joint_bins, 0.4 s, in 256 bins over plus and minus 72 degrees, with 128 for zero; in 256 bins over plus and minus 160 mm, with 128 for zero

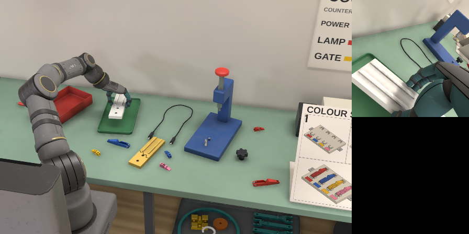R joints -43 59 -52 68 6 62 94, 606 25 59, 14 2 -99, 12 -99 0, 43, tips 13 11 104, 18 66 105, 4 67 105. Torso joints 512. Base. Camera -762 -463 1010, 80 16 -58, 20 -98 1

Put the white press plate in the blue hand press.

128 127 128 129 128 128 128 88 128 128 128 128 128 128 128 128 128 128 128 128 128
